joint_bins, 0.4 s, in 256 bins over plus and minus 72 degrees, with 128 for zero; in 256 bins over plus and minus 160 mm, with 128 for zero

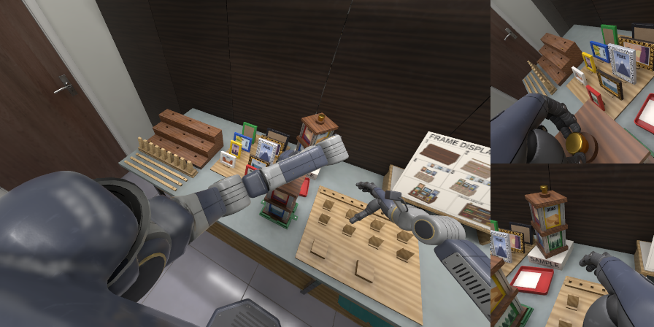R joints 51 60 -95 80 69 -32 38, 584 -120 286, -1 58 -81, 100 2 0, 96, tips 15 -31 112, 21 124 112, 4 125 113, -13 125 109, -29 120 90. L joints -3 53 -42 57 -4 -111 103, 585 123 303, 1 0 -100, -27 -96 0, 23, tips 14 -28 124, 23 -66 124, 6 -66 124, -10 -41 65, -21 -39 59. Torso joints 815. Base. Head 30 48. Camera 103 36 874, 57 33 -75, 50 -87 0

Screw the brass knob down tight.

128 128 128 128 128 128 128 255 128 128 128 128 128 128 128 128 128 128 128 128 128 128 128 157 114 107 166 135 158 72 16 129 116 122 127 135 126 127 135 125 128 128 126 129 127 126 128 128 128 128 128 128
